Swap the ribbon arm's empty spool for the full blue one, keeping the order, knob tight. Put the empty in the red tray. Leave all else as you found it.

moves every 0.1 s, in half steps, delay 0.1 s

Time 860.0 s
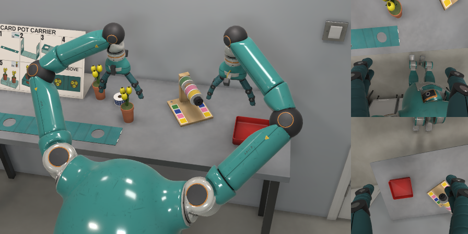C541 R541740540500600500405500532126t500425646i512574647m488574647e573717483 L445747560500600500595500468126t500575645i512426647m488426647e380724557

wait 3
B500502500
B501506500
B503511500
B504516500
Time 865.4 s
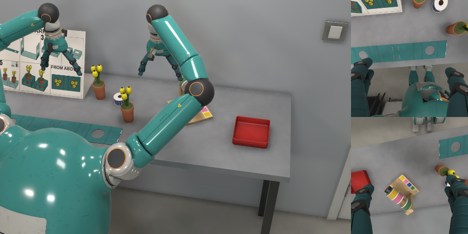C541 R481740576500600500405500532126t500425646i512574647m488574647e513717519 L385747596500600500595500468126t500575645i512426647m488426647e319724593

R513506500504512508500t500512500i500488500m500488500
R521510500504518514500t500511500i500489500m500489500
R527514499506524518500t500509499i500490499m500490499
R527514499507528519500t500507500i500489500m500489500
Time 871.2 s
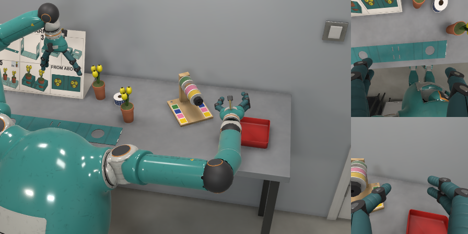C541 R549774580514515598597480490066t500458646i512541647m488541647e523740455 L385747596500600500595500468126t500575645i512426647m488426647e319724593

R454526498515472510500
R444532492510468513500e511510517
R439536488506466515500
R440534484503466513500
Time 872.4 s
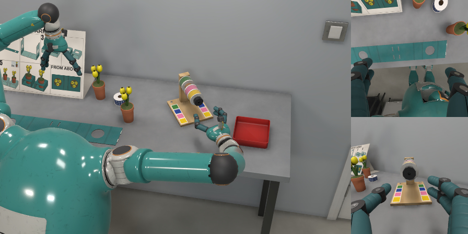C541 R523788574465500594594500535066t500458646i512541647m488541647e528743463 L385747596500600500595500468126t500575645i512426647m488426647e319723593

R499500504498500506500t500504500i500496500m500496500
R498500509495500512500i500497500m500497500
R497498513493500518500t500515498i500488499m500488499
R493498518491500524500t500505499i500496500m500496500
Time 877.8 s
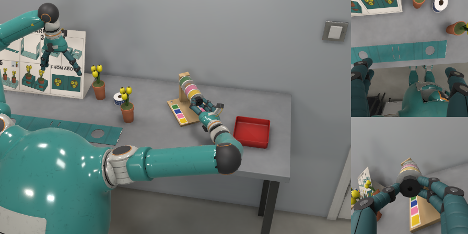C541 R516788592465501594581550530026t500477645i512522646m488520646e532746475 L385747596500600500595500468126t500575645i512426647m488426647e319723593

R503500500525500432500
R503500500532500415500
R503498500536500407500
R501498498536500405500
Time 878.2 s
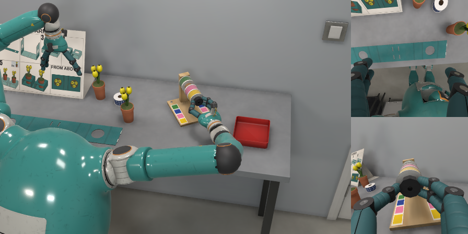C541 R516788592465501594594504535026t500477645i512522646m488520646e532746475 L385747596500600500595500468126t500575645i512426647m488426647e319723593

R501498498536500405500
R501498498537498406500
R503498497536498407500
R501496498534500406500
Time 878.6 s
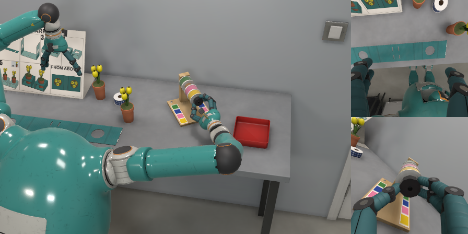C541 R517788592465500594570434526026t500477645i512522646m488520646e532746475 L385747596500600500595500468126t500575645i512426647m488426647e319723593

R500496497534500406500
R500498497534500406500
R500498497536498407500
R500498497536498407500
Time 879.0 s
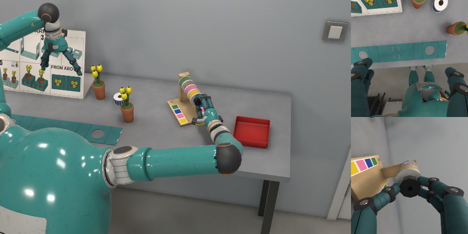C541 R517788592466501594509400504026t500477645i512522646m488520646e532746475 L385747596500600500595500468126t500575645i512426647m488426647e319723593

R498498496534500406500
R498498496534500406500
R497500497534500406500
R497500497533500408500
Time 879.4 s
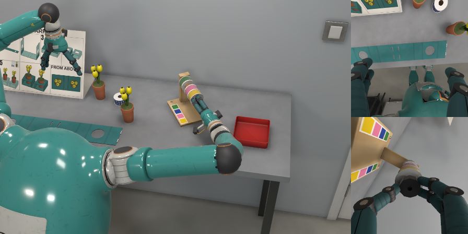C541 R517788592466500594450415482026t500477645i512522646m488520646e532746475 L385747596500600500595500468126t500575645i512426647m488426647e319723593

R498500496533500408500
R498502496534498406500
R498502496534498406500
R500502497534500406500
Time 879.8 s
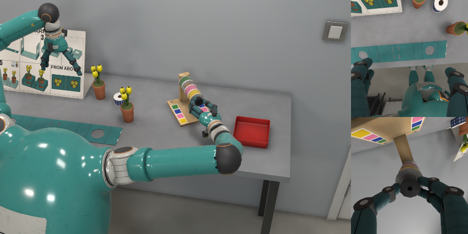C541 R517787592465500594408483466026t500477645i512522646m488520646e532746475 L385747596500600500595500468126t500575645i512426647m488426647e319723593

R500504497534500406500
R500504497534500406500
R500504497534500406500
R500504497534500409500
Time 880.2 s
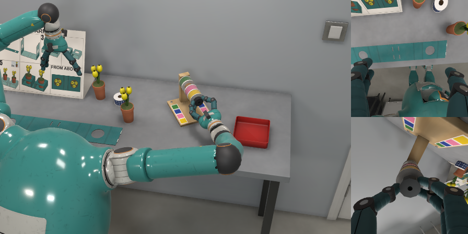C541 R517787592465500594422555471026t500477645i512522646m488520646e532746475 L385747596500600500595500468126t500575645i512426647m488426647e319723593

R501504498534500409500
R501504498533500410500
R503504497526500425500
R503504497519502446500
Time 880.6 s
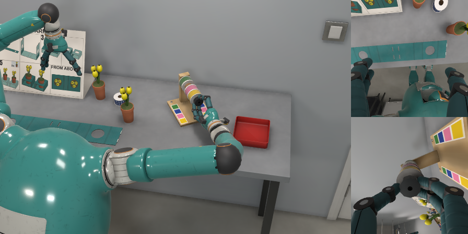C541 R516787592465500594476597491026t500477645i512522646m488520646e532746475 L385747596500600500595500468126t500575645i512426647m488426647e319723593

R503502497510502472500
hold
hold
R504502498500500500500t500521492i500483494m500486495
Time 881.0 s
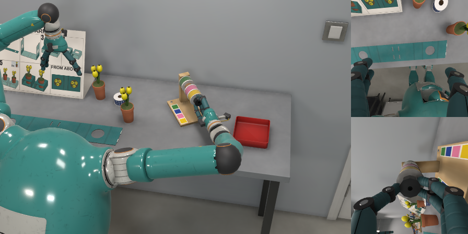C541 R516787592465500594501600500026t500477645i512522646m488520646e531746475 L385747596500600500595500468126t500575645i512426647m488426647e319723593

Rt500507498i500494499m500495499
Rt500499500i500501500m500501500
Rt500498500i500502500m500502500
Rt500497500i500503500m500503500
Rt500497500i500504500m500504500
Rt500493500i500507500m500509500
hold
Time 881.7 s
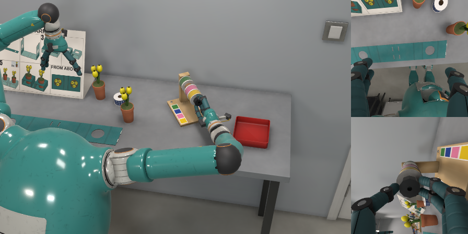C541 R517788591465500594501600500034t500473646i512525647m488524646e531746475 L385747596500600500595500468126t500575645i512426647m488426647e319723593

Rt500496500m500505500
Rt500499500
R499500502497500503500
R498500499492500519500
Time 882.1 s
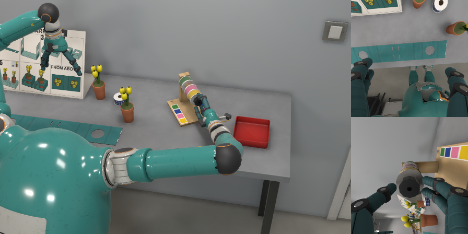C541 R517788591465500594501600500046t500468646i512531647m488531646e531746475 L385747596500600500595500468126t500575645i512426647m488426647e319723593

R498500499485500542500
R500502500476500566500
R502502501468500585500
R500500500466500594500
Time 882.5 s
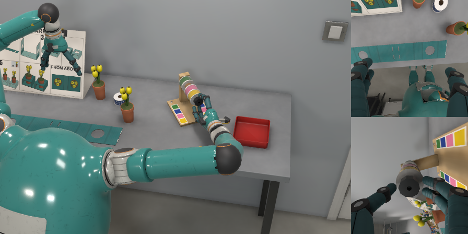C541 R517788591465500594479597492046t500468646i512531647m488531646e531746475 L385747596500600500595500468126t500575645i512426647m488426647e319723593

R500498500464500595500
R500500500463500597500
R500500500463500597500
R500500500464500595500
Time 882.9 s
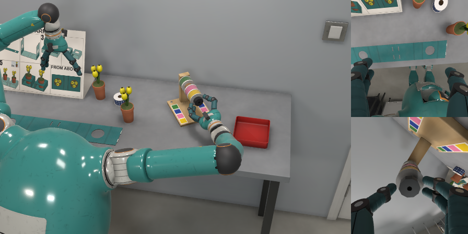C541 R517788591465500594418548469046t500468646i512531647m488531646e531746475 L385747596500600500595500468126t500575645i512426647m488426647e319723593

R498500499464502595500
R498500499464502595500
R500498500463500597500
R502498501465500598500
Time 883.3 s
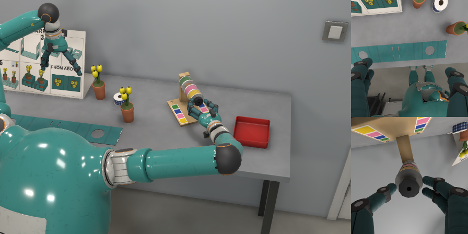C541 R517788591466500594409473467046t500468646i512531647m488531646e531746475 L385747596500600500595500468126t500575645i512426647m488426647e319723593

R500500500464500595500
R500502500464500595500
R500502500464500595500
R500500500464500595500
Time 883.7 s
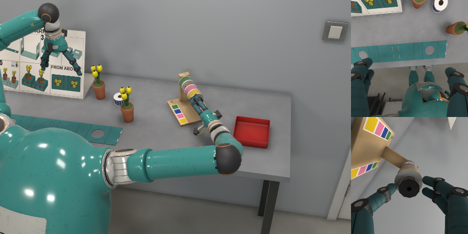C541 R517788591465501594453413483046t500468646i512531647m488531646e531746475 L385747596500600500595500468126t500575645i512426647m488426647e319723593

R500500500463500597500
R500500500463500597500
R499500502464502595500
R499500502464502595500
